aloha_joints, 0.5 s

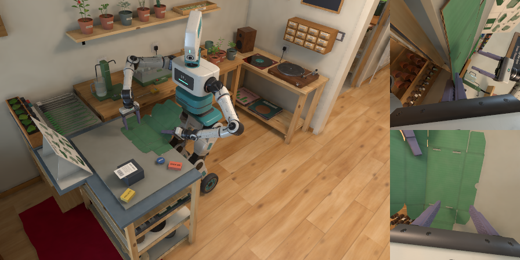R joints 102 19 -115 76 -70 76 -37, 517 -106 80, -7 0 -100, 100 -2 -7, 90. L joints 50 64 -101 120 52 12 -60, 367 48 35, 36 -89 -28, 60 -1 80, 3. Torso joints 337. Base. Camera 1265 1284 1307, -54 -55 -63, -74 67 5
[0.880, 1.122, -1.758, 2.094, 0.902, 0.211, -1.052, 0.02, 1.789, 0.331, -2.000, 1.335, -1.218, 1.322, -0.652, 0.70, 0.337, 0.000, 0.000, 0.000]

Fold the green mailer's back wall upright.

[1.602, 0.939, -2.384, 2.041, 0.729, 0.274, -0.104, 0.00, 1.643, -0.072, -1.938, 0.717, -1.143, 1.486, -0.828, 0.70, 0.338, 0.000, 0.000, 0.000]
